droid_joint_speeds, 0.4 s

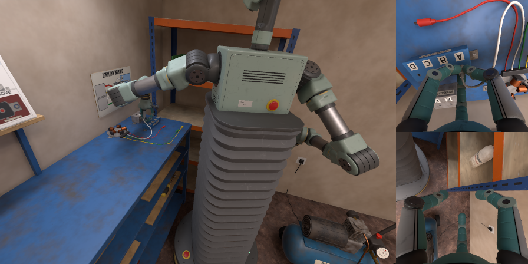R joints -51 22 20 131 -148 59 -157, 199 -318 837, 55 25 -80, 64 -74 21, 59, tips 0 -38 146, 32 19 147, -32 19 147. L joints 25 62 -30 94 99 -108 47, 415 477 908, 1 1 -100, -100 7 -1, 4, tips 0 9 145, 8 -5 145, -10 -7 146. Torso joints 491. Base. Camera -654 284 1427, 87 -12 -48, -9 -99 9

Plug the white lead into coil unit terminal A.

[-0.01, 0.00, 0.00, -0.01, 0.02, -0.02, -0.01, 0.58, 0.000, 0.000, 0.000, 0.000, 0.000, 0.000, 0.000, 0.000, 0.000, 0.00, 0.02, 0.05, 0.06, 0.06, -0.09, 0.07, 0.75, 0.000, 0.000, 0.000, 0.000, 0.000, 0.000, 0.000, 0.000, 0.000, 0.002, 0.000, 0.000, 0.000]
